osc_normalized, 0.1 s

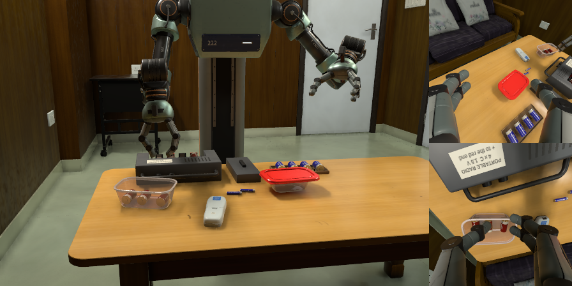R 553 -280 124, 23 5 -97, 18 98 9, 31, tips 0 -25 145, 12 24 147, -12 23 147. L 541 238 283, 63 -53 -56, -64 -77 0, 106, tips 0 62 145, 12 -61 147, -12 -61 147. Base. Camera 1639 -272 420, -96 13 -24, 14 99 0

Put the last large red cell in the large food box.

[-0.123, 0.079, 0.005, 0.030, 0.010, 0.038, 0.51, 0.000, 0.000, 0.000, 0.000, 0.000, 0.000, 0.000, 0.000, 0.000, 0.000, 0.000, 0.000, 0.000, 0.000, 0.000, -0.69, 0.000, 0.000, 0.000, 0.000, 0.000, 0.000, 0.000, 0.000, 0.000, 0.000, 0.000, 0.000]
